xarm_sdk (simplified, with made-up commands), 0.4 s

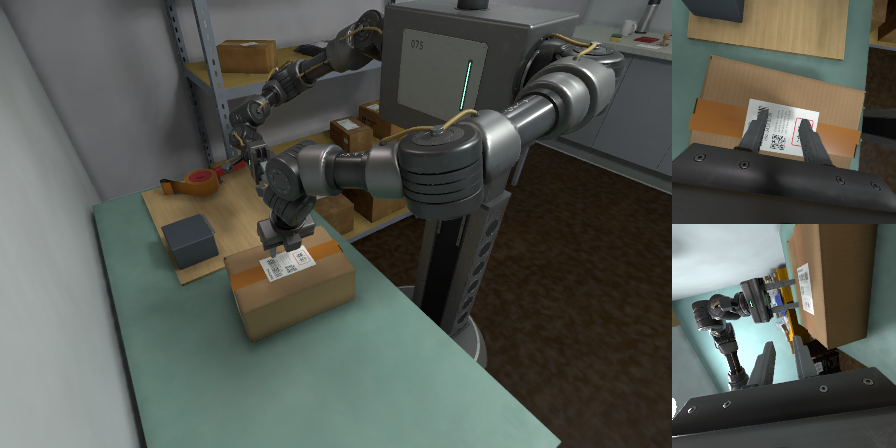R 455 -212 209, 15 97 -19, -3 -19 -98, 25. L 526 -55 143, -8 -42 -91, -98 18 0, 44. Base. Camera 797 509 695, -47 -63 -62, -79 61 -2
right.set_servo_cartesian([454.5, -212.4, 209.3, -101.1, 0.2, -9.0])
right.set_gripper_position(196)
left.set_servo_cartesian([526.3, -54.8, 143.2, -180.0, -25.0, -100.6])
left.set_gripper_position(337)
base.move(0.0, 0.0, 0.0)

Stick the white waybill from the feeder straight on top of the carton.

right.set_servo_cartesian([449.1, -232.9, 244.8, -101.2, 0.2, -8.9])
right.set_gripper_position(684)
left.set_servo_cartesian([530.2, 30.6, 203.6, -179.8, -25.1, -100.7])
left.set_gripper_position(694)
